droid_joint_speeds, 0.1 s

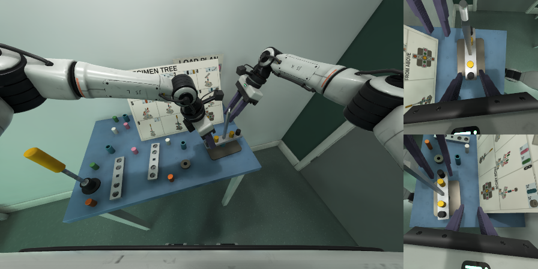R joints 88 21 -96 45 -62 78 -78, 611 -123 892, -6 42 -91, 99 14 0, 41. L joints 98 18 -108 94 -87 56 13, 480 -29 877, 13 -28 -95, -89 -46 2, 52. Torso joints 343. Base. Head 0 50. Camera 147 0 1308, 65 0 -76, 0 -100 0

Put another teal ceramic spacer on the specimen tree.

[0.06, -0.07, 0.01, 0.05, -0.01, -0.02, 0.17, 0.68, 0.15, 0.07, 0.05, 0.13, 0.03, 0.08, 0.14, 0.60, -0.001, 0.000, 0.000, 0.00, 0.00, 0.00]
